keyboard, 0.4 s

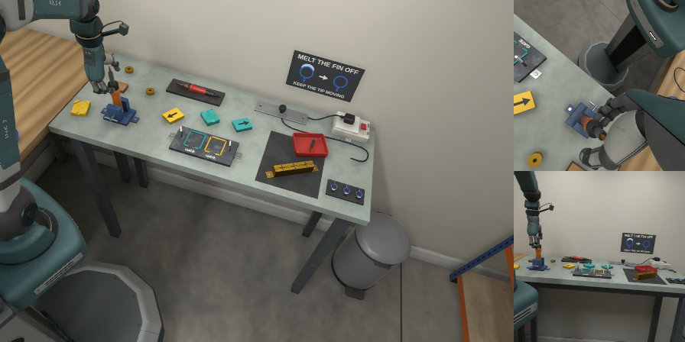R -326 707 839, 20 80 57, -26 60 -76, 49, tips 16 18 124, 24 81 125, 6 83 126. Base. Camera 860, 11 79 60, 99 -14 0

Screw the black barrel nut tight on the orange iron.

> d4 r1 s3 e41 x3 thumb -1 -3 0 index 0 -1 0 middle 0 -1 0
